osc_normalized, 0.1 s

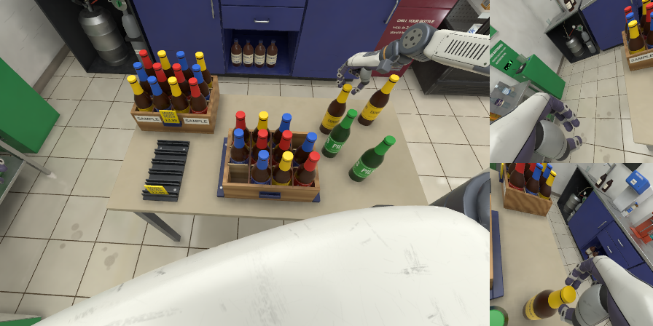R 538 -541 225, 0 0 -100, 94 34 0, 32, tips 15 24 124, 23 70 125, 7 71 125, -10 40 66, -21 39 59. L 501 399 313, 0 0 -100, -98 -18 0, 13, tips 15 -33 125, 24 -61 126, 7 -61 126, -10 -40 66, -21 -39 59. Base. Head -20 61. Camera 112 -23 746, 46 -17 -87, -35 -94 0

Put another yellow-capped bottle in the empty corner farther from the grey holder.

[-0.001, -0.001, -0.030, 0.000, 0.000, 0.000, 0.46, 0.001, 0.007, 0.001, -0.002, -0.008, -0.001, 0.000, -0.009, -0.001, 0.000, 0.000, 0.000, 0.000, 0.000, 0.000, 0.000, 0.000, 0.000, 0.000, 0.000, 0.000, 0.72, 0.000, 0.000, 0.000, 0.000, 0.000, 0.000, 0.000, 0.000, 0.000, 0.000, 0.000, 0.000, 0.000, 0.000, 0.000, 0.000, 0.000, 0.000, 0.000, 0.000]
